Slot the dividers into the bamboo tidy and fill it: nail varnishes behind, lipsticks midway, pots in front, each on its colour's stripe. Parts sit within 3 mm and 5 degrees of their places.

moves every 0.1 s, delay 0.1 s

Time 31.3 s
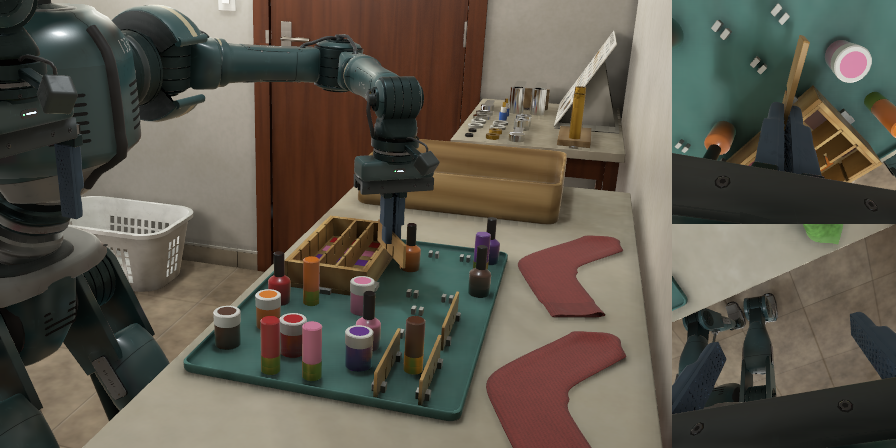C519 R428562425500600501454501411110e363531394 L521603533499600501404499472003e501546604

L493500530500482500500
L493500530500482500500
L492500530500481500500
L492500530500481501500
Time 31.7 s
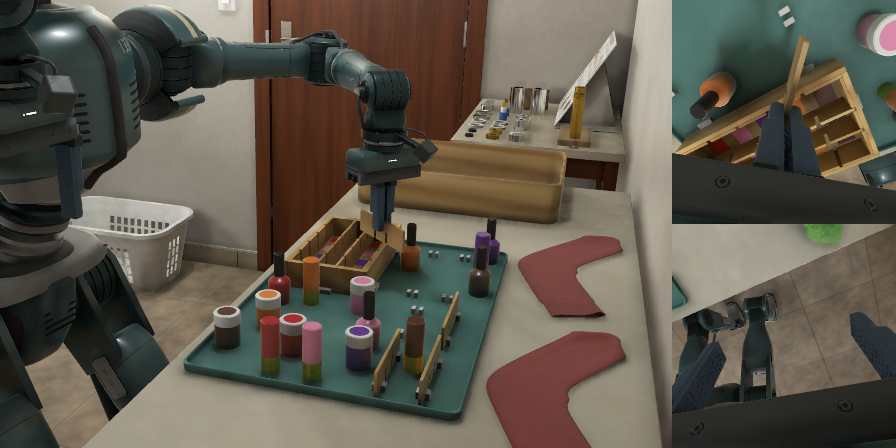C519 R428562425500600501454501411110e363531394 L518602545500600501415500448003e494545616

L493501530500481501500
L493501530501481500500
L493501530501481500500
L492502530500481500500
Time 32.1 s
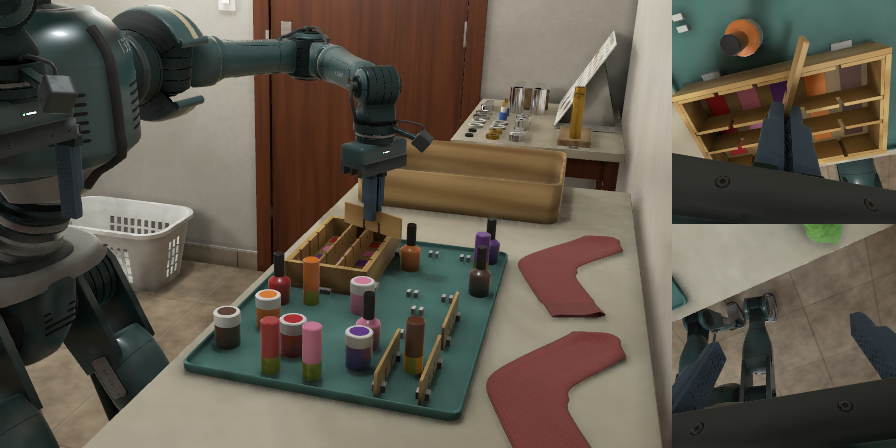C519 R428562425500600501454501411110e363531394 L515603559499600501435500424003e484544628

L492503530500481500500
L493504530501482500500
L493505527501484500500
L494506523500486500500
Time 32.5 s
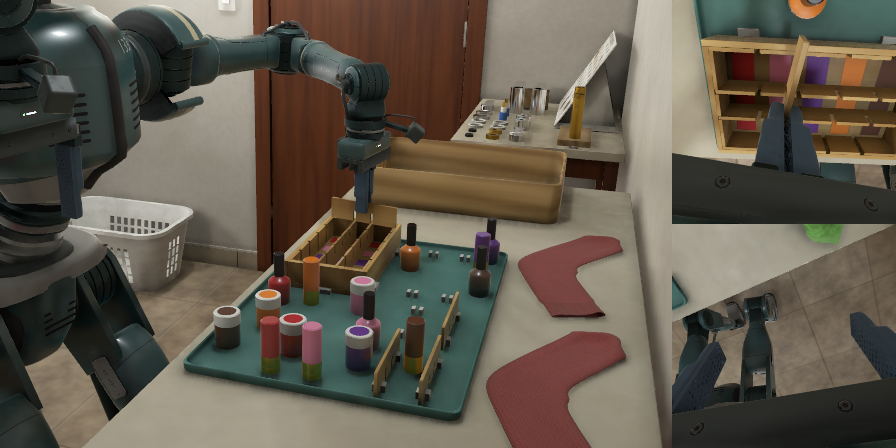C519 R428562425500600501454501411110e363531394 L512604572499600502458501409003e473543636

L497509515500491500500
L499511507500496500500
L500508502
hold
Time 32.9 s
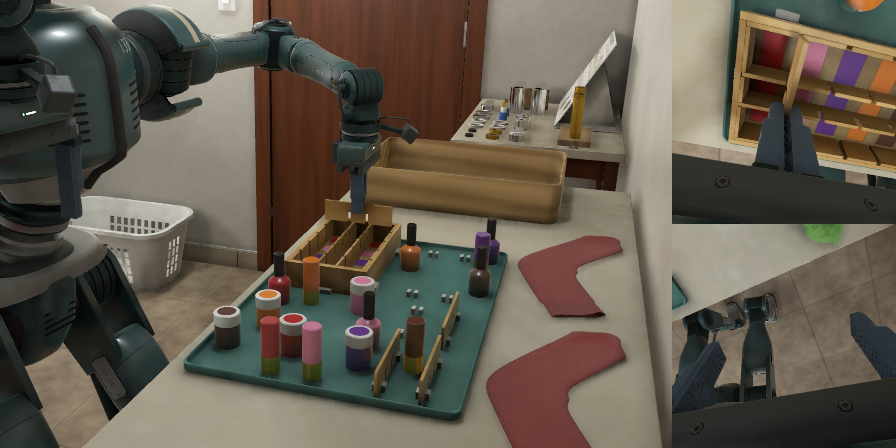C519 R428562425500600501454501411110e363531394 L510608577499600501468501405003e470542638

hold
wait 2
L499501499499499500500
hold
L499501499
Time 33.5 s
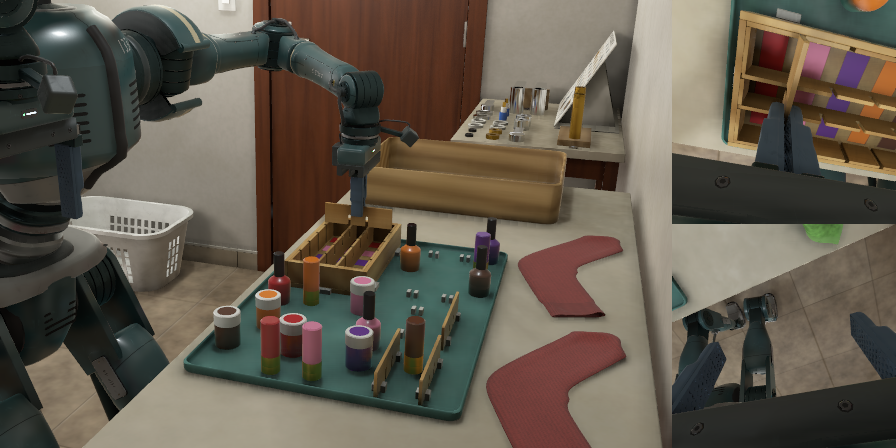C519 R428562425500600501454501411110e363531394 L510608577499600501469500405003e470542638

L499501499
hold
hold
hold
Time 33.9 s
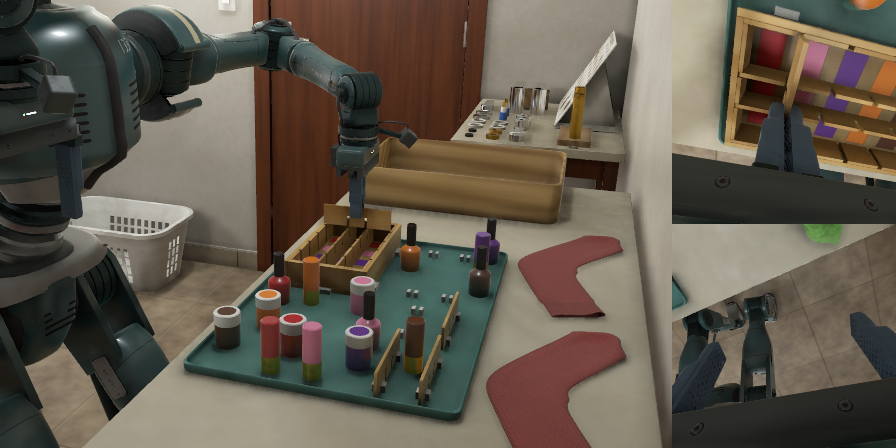C519 R428562425500600501454501411110e363531394 L510608576499600501469500405003e470542638

L501500500
L501500500499500501500
L501500501
L501500501499500501500
hold
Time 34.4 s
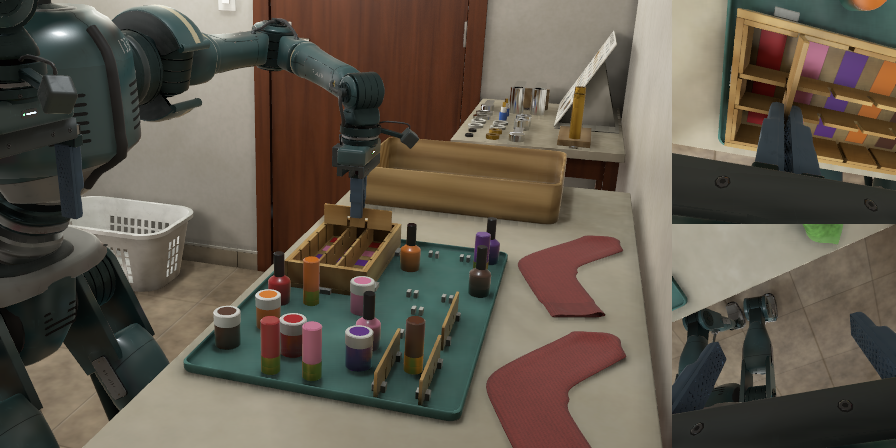C519 R428562425500600501454501411110e363531394 L510609577498600499469499405003e470542638

hold
L500501500
L500504500
L500506500
L500506500
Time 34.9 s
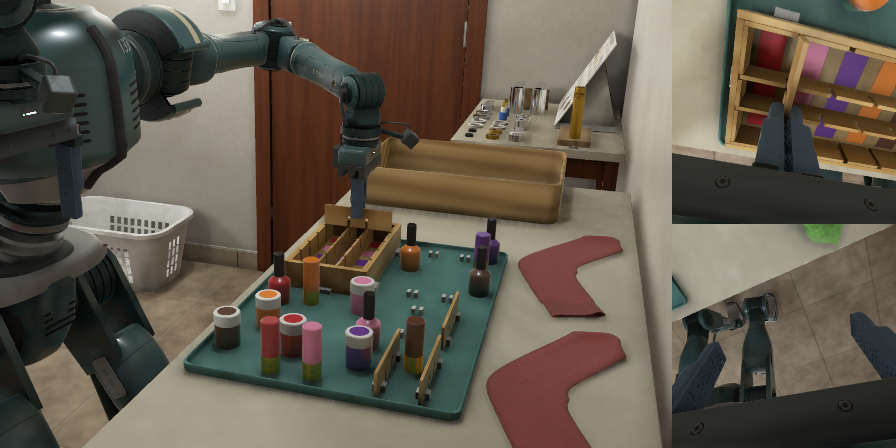C519 R428562425500600501454501411110e363531394 L510610577497600499469498405003e470542638

L500506500
L500506500
L500506500
L500506500
